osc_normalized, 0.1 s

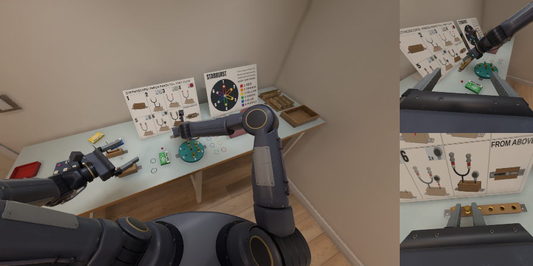R 620 116 68, 68 27 -68, 37 -93 0, 22. L 367 301 204, 77 -59 -24, -63 -77 -12, 110. Base. Camera 51 1 673, 66 -1 -75, -1 -100 0

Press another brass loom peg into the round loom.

[0.016, 0.006, -0.034, 0.000, 0.000, 0.000, 0.60, 0.000, 0.000, 0.000, 0.000, 0.000, 0.000, -1.00, 0.000, 0.000, 0.000]
